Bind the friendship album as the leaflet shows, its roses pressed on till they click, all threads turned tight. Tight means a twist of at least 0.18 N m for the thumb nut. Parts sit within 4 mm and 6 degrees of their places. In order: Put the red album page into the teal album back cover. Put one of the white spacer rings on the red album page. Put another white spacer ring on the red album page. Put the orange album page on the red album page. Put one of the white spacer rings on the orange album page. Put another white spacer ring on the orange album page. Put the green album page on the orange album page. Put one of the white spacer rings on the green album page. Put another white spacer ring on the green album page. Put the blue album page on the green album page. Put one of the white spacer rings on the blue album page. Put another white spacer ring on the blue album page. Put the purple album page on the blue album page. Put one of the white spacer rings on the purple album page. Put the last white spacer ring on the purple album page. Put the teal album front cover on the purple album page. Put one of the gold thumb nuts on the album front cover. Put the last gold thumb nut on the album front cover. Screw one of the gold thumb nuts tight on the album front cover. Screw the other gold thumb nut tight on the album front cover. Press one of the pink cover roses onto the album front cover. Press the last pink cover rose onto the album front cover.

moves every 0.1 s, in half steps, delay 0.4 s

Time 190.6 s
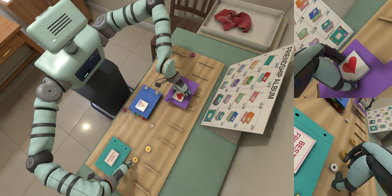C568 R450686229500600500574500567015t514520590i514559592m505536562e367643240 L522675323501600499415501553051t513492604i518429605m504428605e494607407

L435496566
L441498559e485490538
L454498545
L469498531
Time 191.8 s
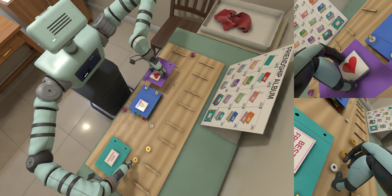C568 R450686229500600500574500567015t514520590i514559592m505536562e367643240 L493670352500600500415500553051t513492604i518429605m504428605e488599433

R497522505 L462496430
R498516503 L457496425
R498508503 L457496425
L456496427
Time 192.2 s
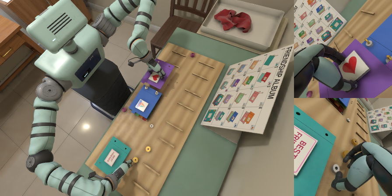C568 R450688230500600500574500567015t514520590i514559592m505536562e367644240 L490669347500600500415500552051t513492604i518429605m504428605e488597427

L458498428
L462498430
L465498436498502499500
L475502456
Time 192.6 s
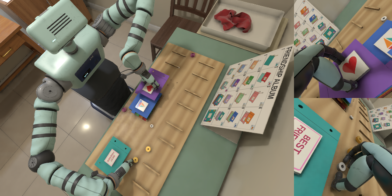C568 R450693230500600500574500567015t514520590i514559591m505536562e367646240 L482669330500600501415500552051t513492604i518429605m504428605e487593406

L487506479
L494508494
L499506502
L501504503
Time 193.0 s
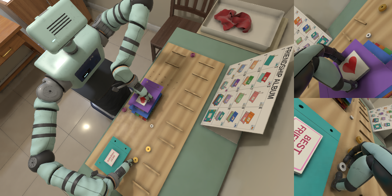C568 R450693230500600500574500567015t514520590i514559591m505536562e367646240 L473670314500600501415500553051t513492604i518429605m504428605e481593388

L502502501
L501500503
L497500505
Ri500499501
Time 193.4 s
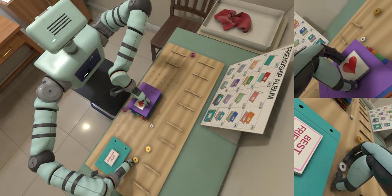C568 R450693230500600500574500567015t514520590i514559591m505536562e367646240 L471672311501600501415500553051t513492604i518429605m504428605e481594384

L497498501
L499502502
L501504503
L501502503
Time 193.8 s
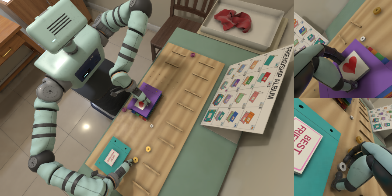C568 R450693230500600500574500567015t514520590i514559591m505536562e367646240 L471673311501600500415500553051t513492604i518429605m504428605e481595384

hold
hold
hold
Rt501505501i501494500 L499502502t501483498i499512499m500505500
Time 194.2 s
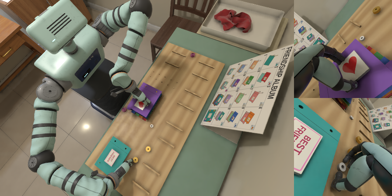C568 R450692230500600500574500567015t514520590i514558592m505536562e367646240 L471674311501600501415500553051t513492604i518429605m504428605e481595383

L499506502t501484498i499511499m500504500e498504492
Rt501504500 L499506502t501485499i500510500
Rt500502500i500495500 L498502503t501486499
Ri500495500 L498502503i500509500
Rt500502500i501495500 L497502501t501487499
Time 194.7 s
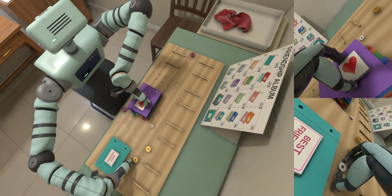C568 R450692230500600500574500567014t514521590i514558592m505536562e367646240 L471674311501600500415500553051t513492604i518429605m504428605e481596383

Rt500499499i500499499 L499504502m500504500
Rt500502498i500497498m500500498 L501506503t501490500i500507500m500503500
Rt501504497i501495497m500500497 L499504502t500497500i500502500m500501500
R500494504t501505498 Lt500501500i500499500m500499500
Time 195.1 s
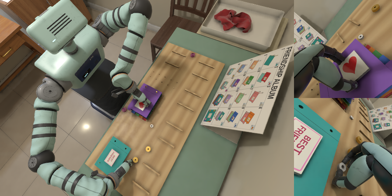C568 R450692230500600500574500567007t514525591i515552592m505536562e367646240 L471676311501600501415500553051t513492605i518428606m504428605e481596382

R501478514t501506498i501494498m500500497 L500498504t500501500
R505462528m500500497 L501494505t500501500i500498500m500498500
R513462558500504500500 L505480515t500502500i500497500m500497500
R521470584500508500500m500500497 L511466529t500505500i500495500m500495500
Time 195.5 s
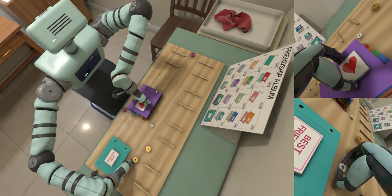C568 R450693230500600500574500567006t514525590i515551591m505536561e367646240 L471678311501600500415500553052t513493605i518428606m504428605e481597382

R523476596500510500500i501494497 L525464553i500497500m500497500
R525478602501510498500 L538470575
R525480602503510499500m500500498 L545478587
R526482600503510499500 L547484591
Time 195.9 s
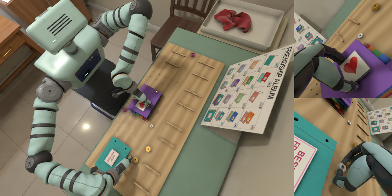C568 R451687237500600500575500566006t515525590i515550592m505536557e365643240 L472676312501600501415500553056t513494605i518426606m504425605e481596383

R526480600500510500500 L547488591
R523480601500510500500m500501499 L545488590
R524480599501510498500 L544488592
R524482599501510498500 L545490590
